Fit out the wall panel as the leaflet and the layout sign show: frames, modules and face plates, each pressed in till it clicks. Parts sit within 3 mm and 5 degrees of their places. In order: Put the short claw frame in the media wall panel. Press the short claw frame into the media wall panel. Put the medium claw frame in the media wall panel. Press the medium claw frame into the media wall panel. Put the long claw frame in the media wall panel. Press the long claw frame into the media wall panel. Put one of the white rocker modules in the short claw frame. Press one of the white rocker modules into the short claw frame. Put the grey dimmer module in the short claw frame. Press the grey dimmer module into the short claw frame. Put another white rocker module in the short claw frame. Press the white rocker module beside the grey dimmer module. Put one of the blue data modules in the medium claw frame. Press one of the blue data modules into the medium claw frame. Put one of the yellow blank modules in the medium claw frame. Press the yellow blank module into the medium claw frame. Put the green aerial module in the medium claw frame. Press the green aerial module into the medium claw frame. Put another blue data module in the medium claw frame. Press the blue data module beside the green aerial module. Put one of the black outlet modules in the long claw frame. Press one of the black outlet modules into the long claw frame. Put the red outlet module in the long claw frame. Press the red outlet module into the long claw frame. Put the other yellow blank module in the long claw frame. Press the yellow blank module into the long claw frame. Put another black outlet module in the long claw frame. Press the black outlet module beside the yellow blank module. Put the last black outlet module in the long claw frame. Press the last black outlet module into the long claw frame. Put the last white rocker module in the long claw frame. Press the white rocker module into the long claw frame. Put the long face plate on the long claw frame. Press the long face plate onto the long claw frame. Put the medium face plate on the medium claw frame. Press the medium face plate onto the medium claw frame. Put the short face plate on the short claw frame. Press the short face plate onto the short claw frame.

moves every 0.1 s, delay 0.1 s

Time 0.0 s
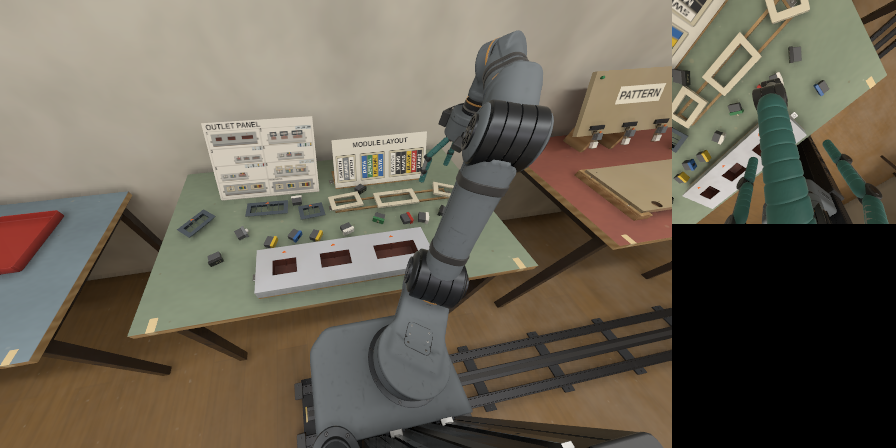C551 R583609378500600500599500516128e562544324

hold
R492500501500501500500
R480500503501503500500
R466500506501505499500
R454499508502507499500
R447499510502509499500
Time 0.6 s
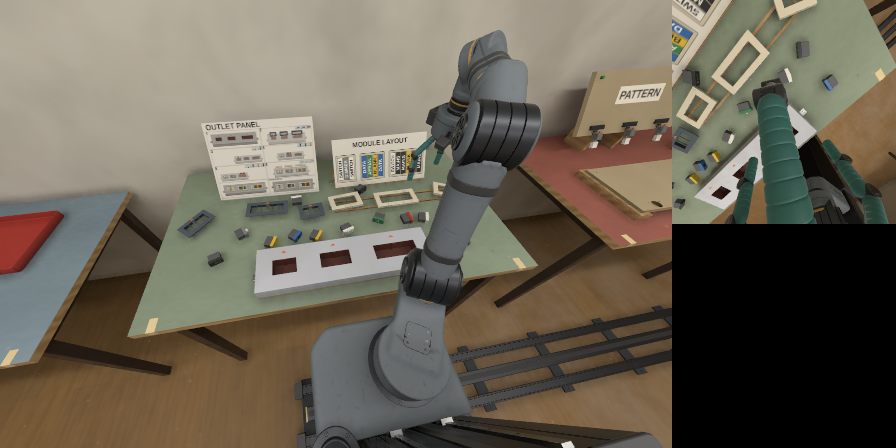C551 R572609381500600502599499510128e557543323

R444499510503510498472
R443500510503511498500
R442499510503512499500
R443499509503513499500
R445499509503513498500
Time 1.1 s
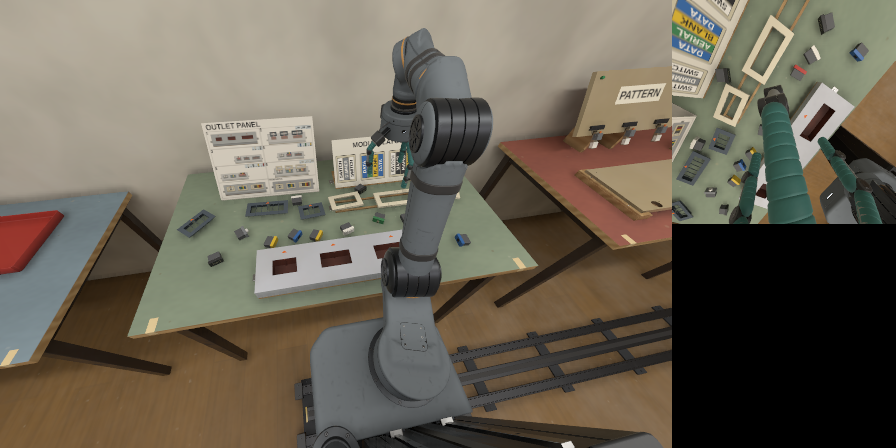C551 R541609386504600506599496489109e541542323

R444499509503513498500
R443501509503514498500
R444503509503514498500
R445506510503513497500
R445511510503513497500
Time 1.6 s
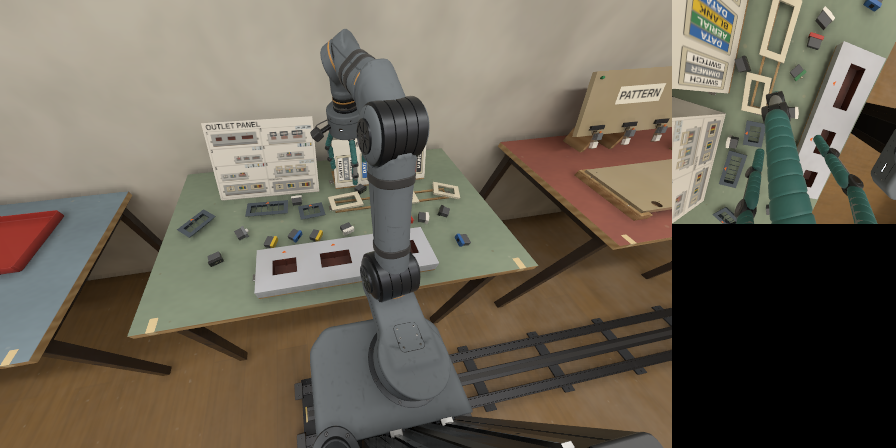C551 R510609392511599509593493463100e522545329

R446517510503513497500
R451524510503513498500
R455533511502513498500
R464542511502512498500
R475550510502511498500
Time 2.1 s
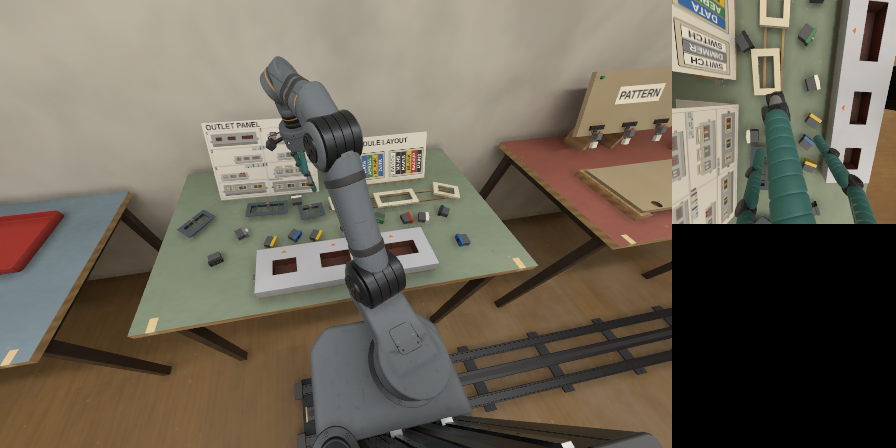C551 R483623397520598508580489441100e499555339

R488553507502509498500
R499552506502508498500
R504544504501506499500
R507534503501504500500
R506520502
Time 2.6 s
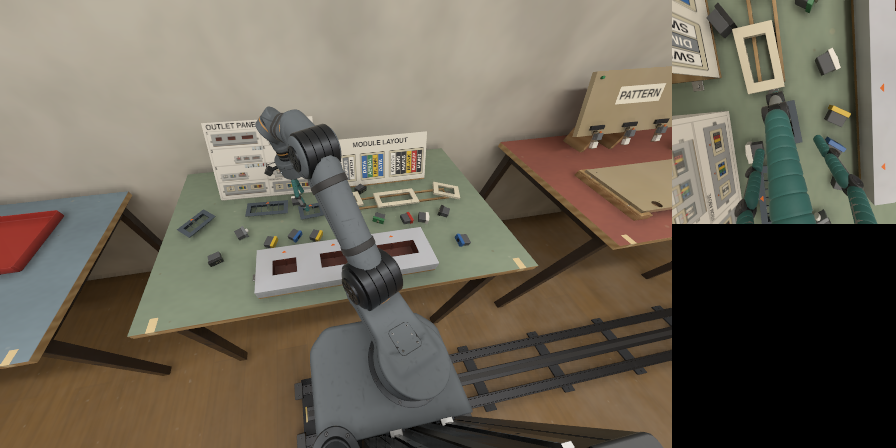C551 R479649400526596506569486429100e490565346

R503507500
R501501500500500501500
hold
hold
hold
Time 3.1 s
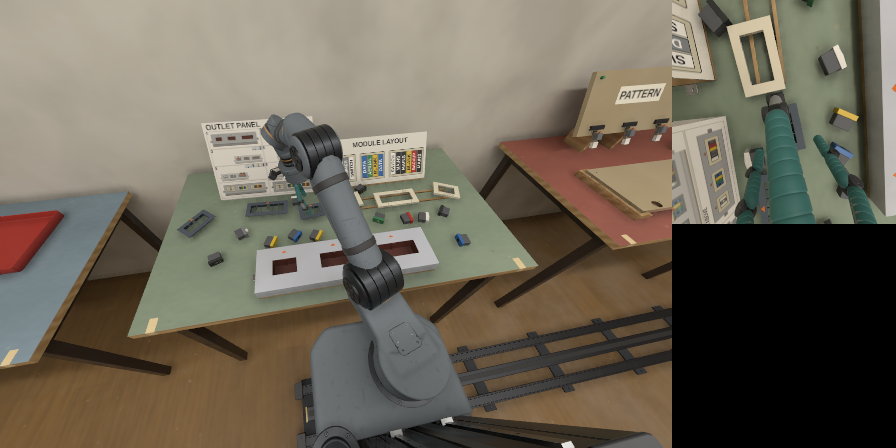C551 R480653401525597506568487428100e491565347

R502512501
R504524503
R505528504
R505524503
R503514501
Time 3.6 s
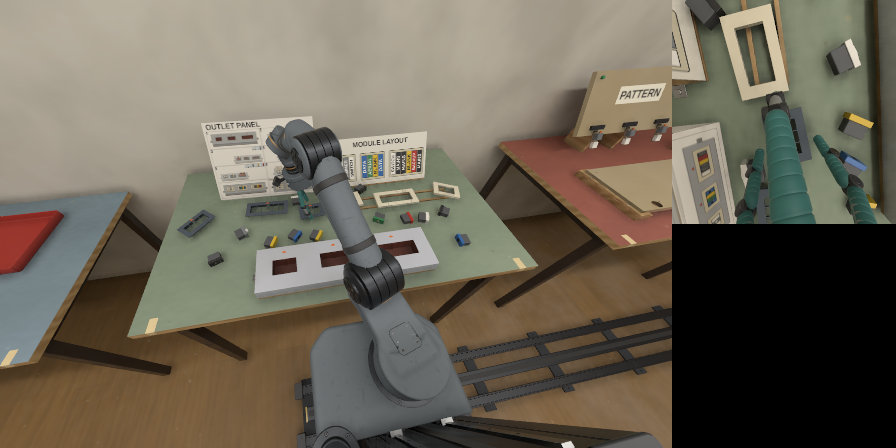C551 R482662402525597506568487428100e491568350

hold
hold
R500499500500500500479
hold
hold
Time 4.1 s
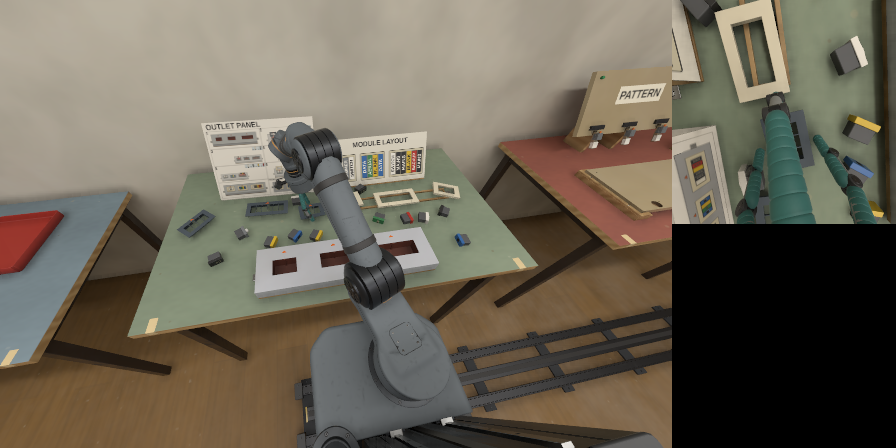C551 R482664402525597506568487428096e491569351

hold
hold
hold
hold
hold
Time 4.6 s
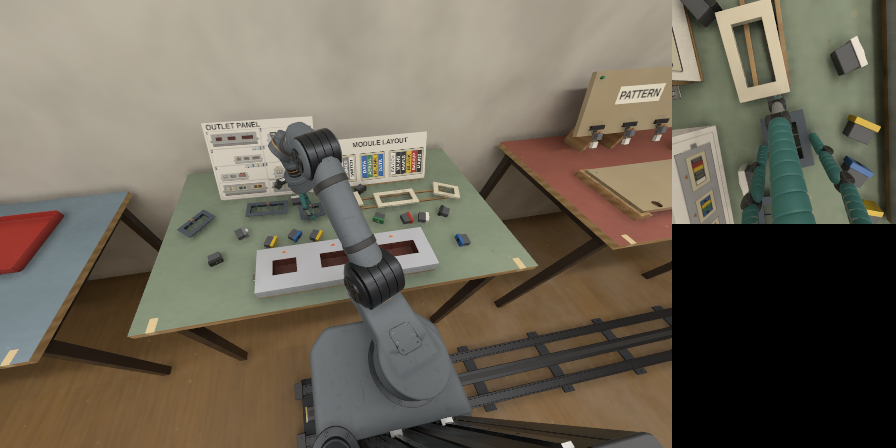C551 R482664402525597506568487428084e491569351

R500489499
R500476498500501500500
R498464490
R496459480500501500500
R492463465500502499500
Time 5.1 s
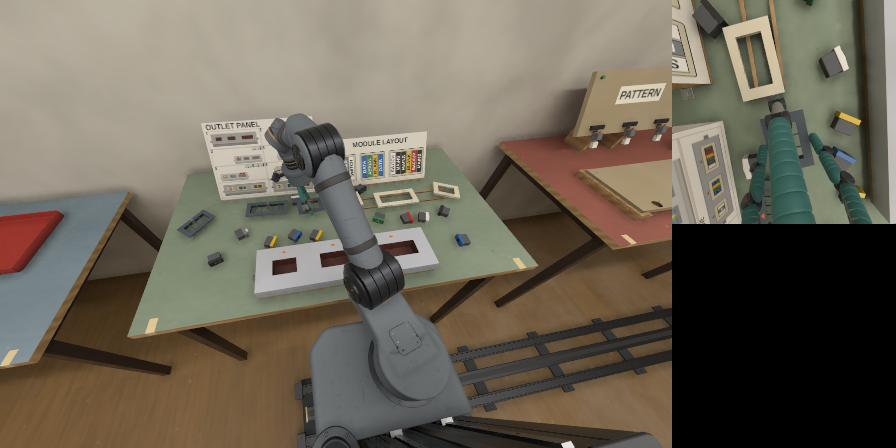C551 R482653399524597506567488427084e492565347

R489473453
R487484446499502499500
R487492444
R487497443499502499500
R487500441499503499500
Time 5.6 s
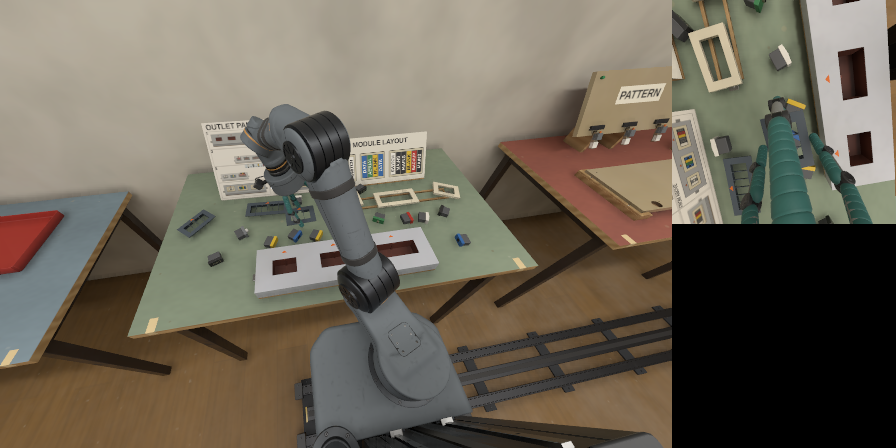C551 R475642373525597506565488425084e492551328

R487500441
R487500442499502499500
R488501446
R489501453499502500500
R492503465
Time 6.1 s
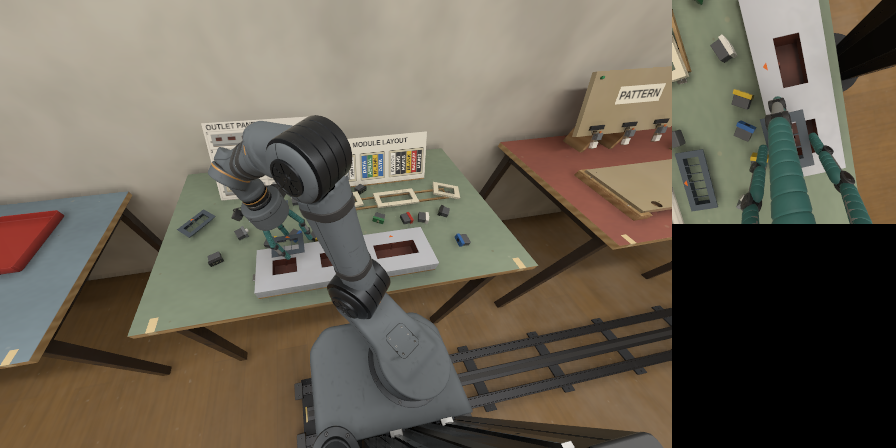C551 R468642343526596505562487423084e492544310

R495505478e498500495
R498505490
R499502497
R500500499499500500500
hold
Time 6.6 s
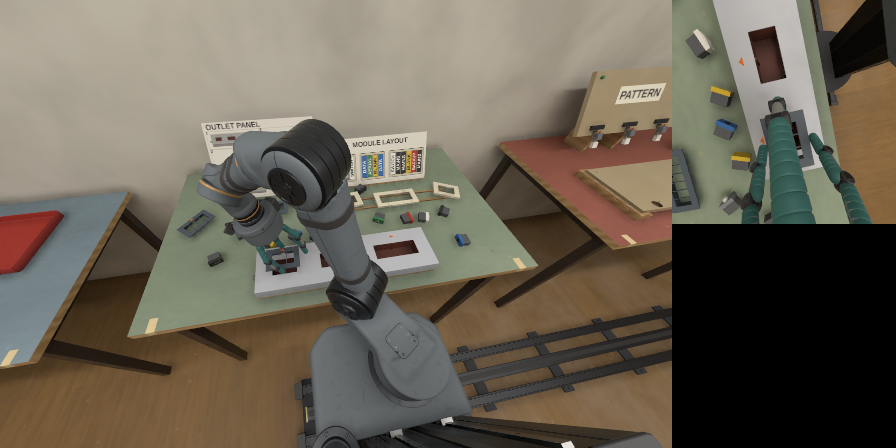C551 R466643334526596504561487422084e491543306

hold
R498506500505500499500
R497512499509500498500
R497516499509500498500
R498516499506500499500
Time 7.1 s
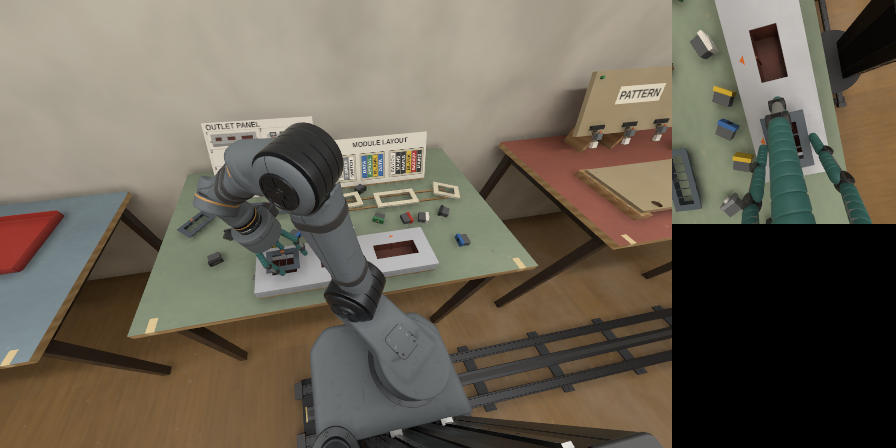C551 R465647334529595512561491421084e489544305

R499512500503500499500
R499507500
R499503499
R499501497
R499501498498500502500
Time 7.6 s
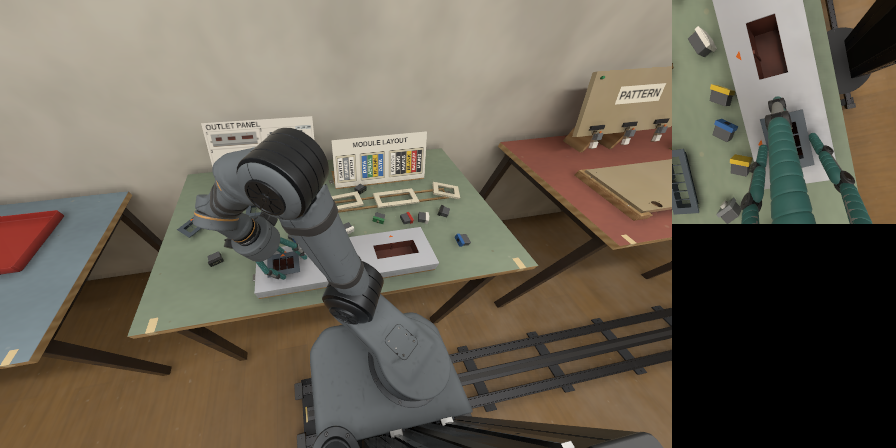C551 R464652334530594516561494421084e484545304

R500503500495500503500
R500503501493500503500
R500503501494500503500
R500503501495500502500
R500502501496500501500
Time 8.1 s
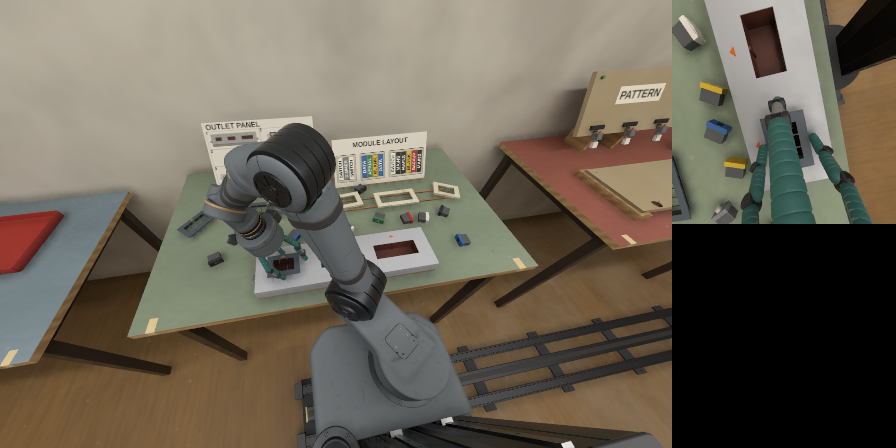C551 R465653334525596507561489422084e486545307

R500501501
hold
R500500500
hold
R500500500500500500510
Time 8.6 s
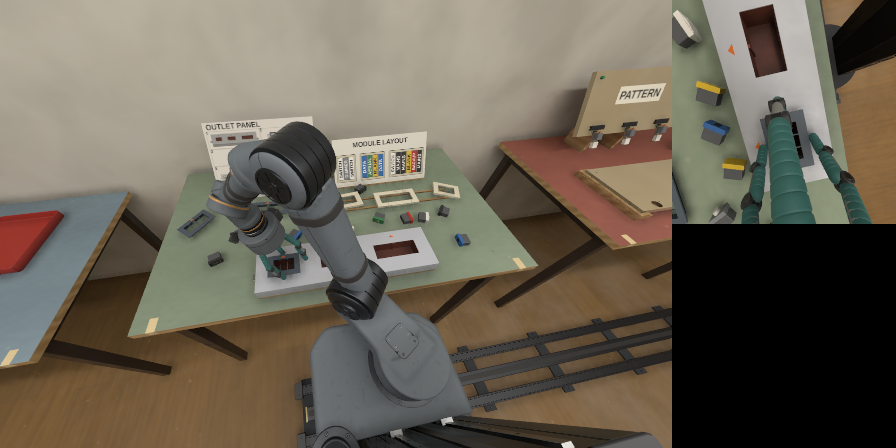C551 R465654334525597504561488422084e487545309

R500500500500500500507
hold
hold
R500499500
R499497500
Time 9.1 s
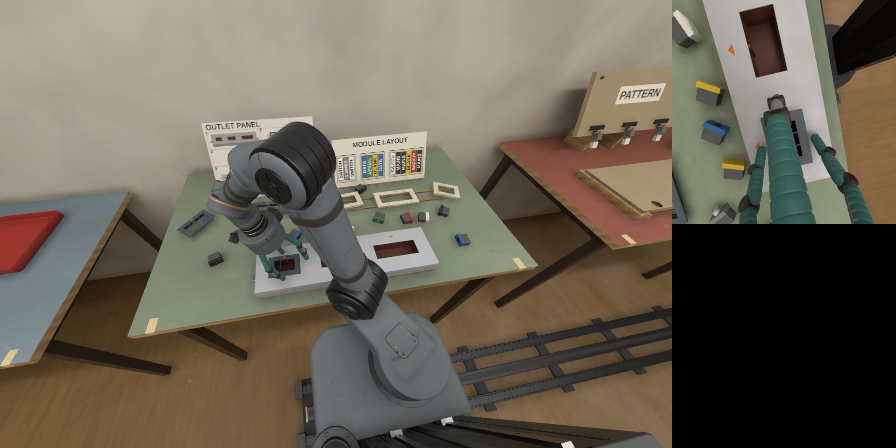C551 R465654334525597504561488422091e487545309

R499495500500500499500
R499496500
hold
hold
R500500500500500500462
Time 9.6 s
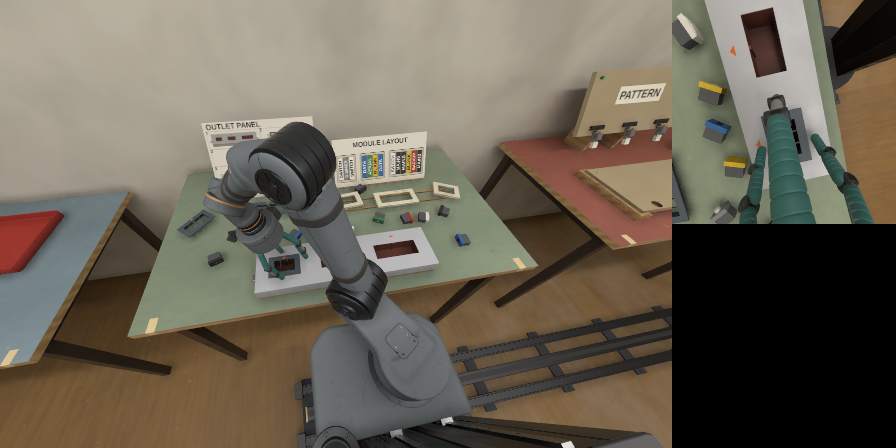C551 R464652334526597504561487422091e487545308

hold
hold
hold
hold
hold
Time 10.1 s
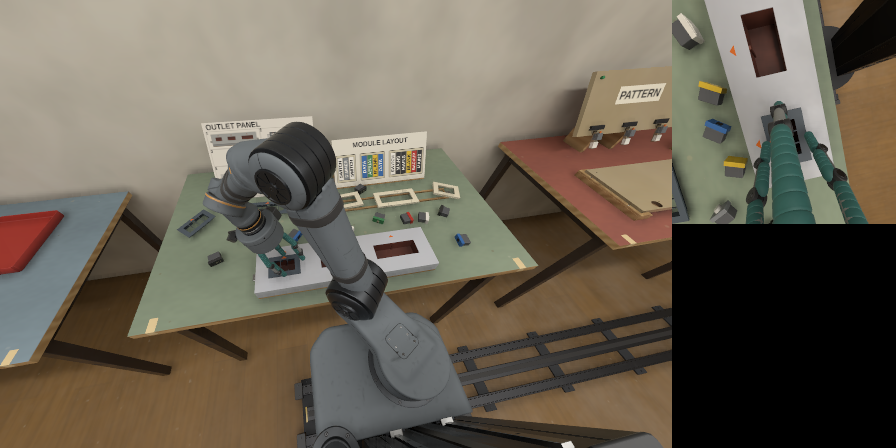C551 R464652334526597504561487422064e487545308

hold
hold
R500501500
R500505500
R501509500
R501510500
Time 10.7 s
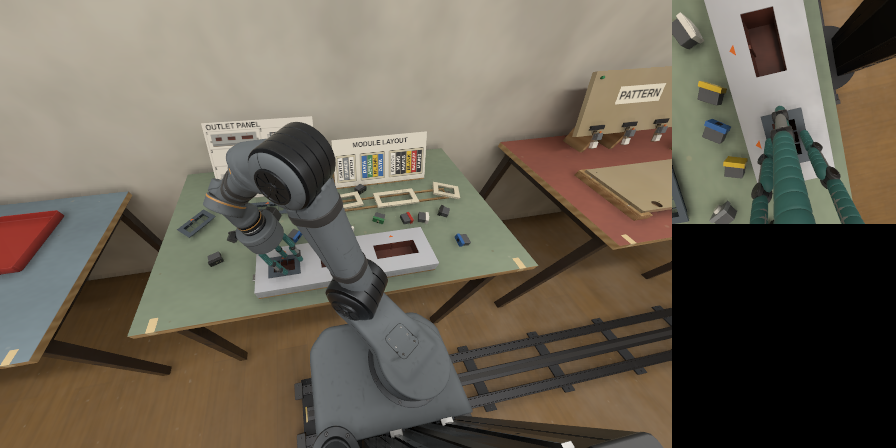C551 R464653334526597504561487422053e486545309

R501512500
R501512501
R501512501
hold
hold
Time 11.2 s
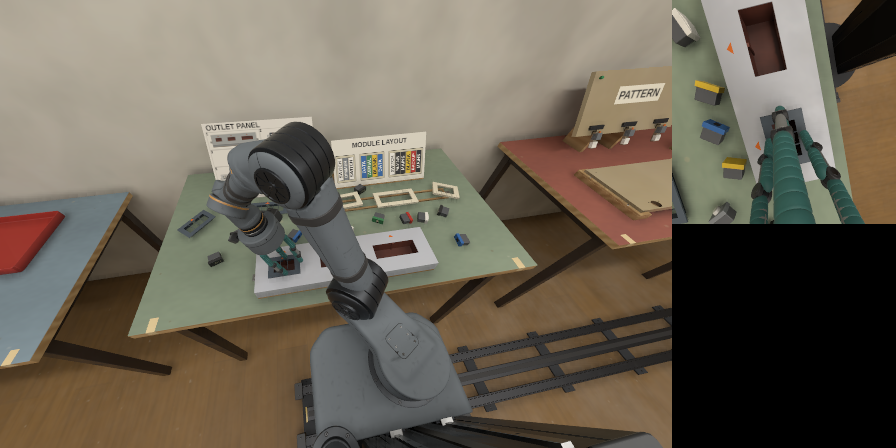C550 R464654335524597504561488422053e485546310

R501510501
R501505501e493497503
R501496501e493488503
R501486500e495481501
R501475499e500478498
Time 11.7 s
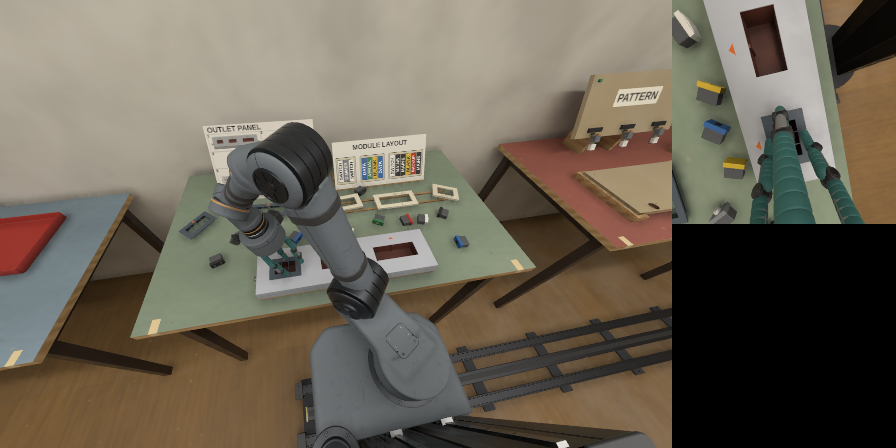C551 R465656334525597504561487422053e486547309

R501474500e502478498
R500478501e500479500
R500480500e499479500
R500481500e499479500
R500480499e499480500
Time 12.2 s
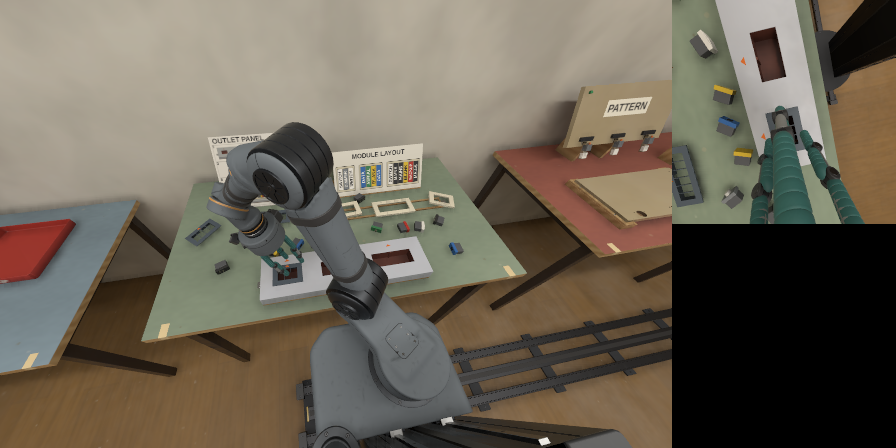C551 R465655334526597504561487422053e486547309

R500481500e499480501
R499480500e500479500
R500481500e499480501
R500487500e497482502
R500495500e497490502
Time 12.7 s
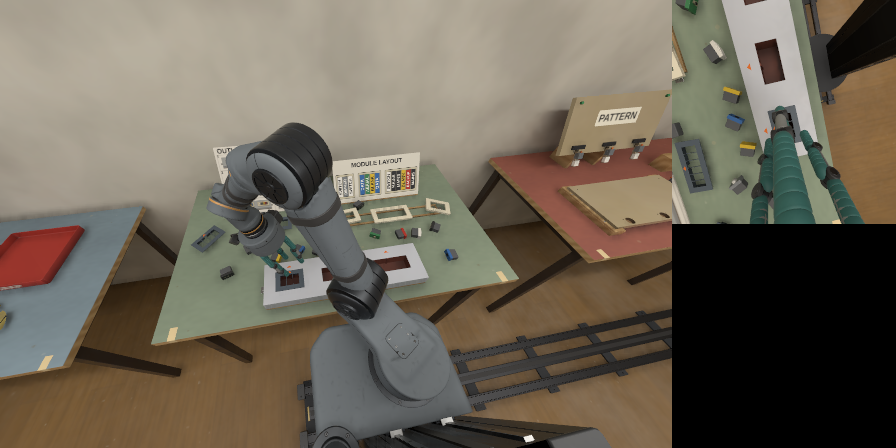C551 R465655335526597504561487422053e485547309

R500499500e499498500
hold
hold
hold
hold
B500508500
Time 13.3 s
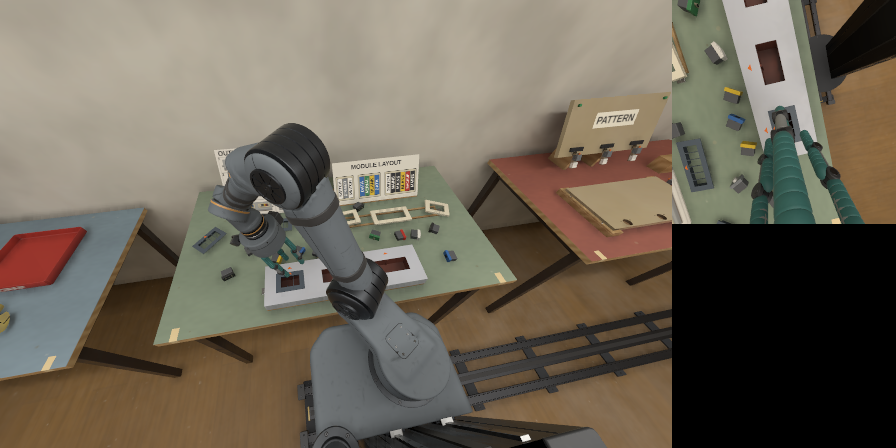C551 R465657334526597504561487422053e484546310

B500522500
B500538500
B500548500
B500553499
B500552499
